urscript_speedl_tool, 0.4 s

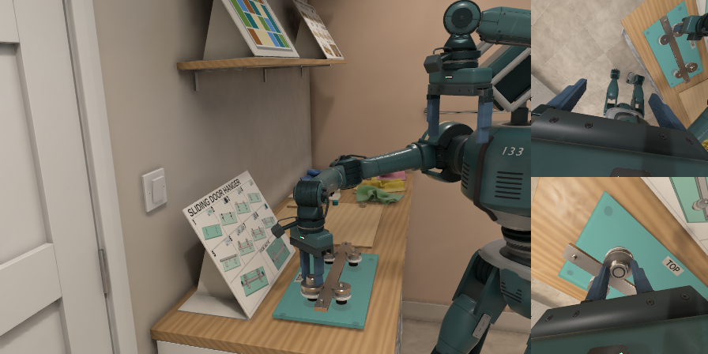R 89 493 1021, 0 100 -1, -55 1 84, 38. L 360 136 869, 0 100 0, -40 0 92, 110. Base. Camera 570, -1 23 97, 100 5 0

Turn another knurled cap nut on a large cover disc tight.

speedl(in_tool([0.000, -0.001, -0.002, 0.01, -0.01, 1.17]), a=5) # right
rq_move(208) # right
speedl(in_tool([0.000, 0.000, 0.000, 0.00, 0.00, 0.00]), a=5) # left
rq_move(0) # left
set_base([0.000, 0.000, 0.000])
